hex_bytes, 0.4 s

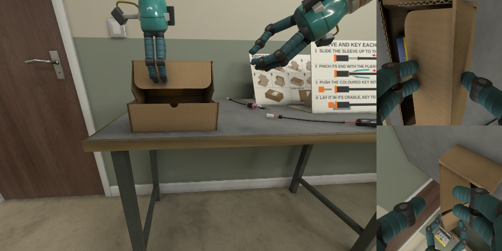R 177 -50 382, -65 53 54, -1 71 -71, 30, tips 0 -24 145, 12 22 147, -12 23 147. L -71 -10 385, -1 92 39, -1 -39 92, 46, tips 0 33 145, 12 -31 146, -12 -30 146. Base. Head -4 20. Camera 945, 0 34 94, 100 0 0

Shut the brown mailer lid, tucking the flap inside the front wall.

800800800800800800C2F80080080080080080080080080080173E94360A800818A5B800800800800800800800800800800800800800800
